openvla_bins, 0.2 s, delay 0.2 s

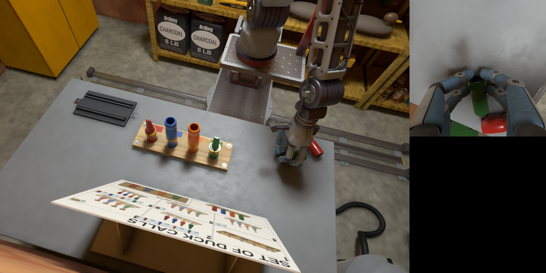R 254 60 792, -12 67 73, -6 -74 67, 10, tips 19 -14 144, 18 12 144, -18 23 147, -18 -22 147. Camera 1583, 6 -53 -85

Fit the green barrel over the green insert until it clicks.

102 111 103 125 86 161 47 128 128 128 128 128 128 128 126 127 128 129 127
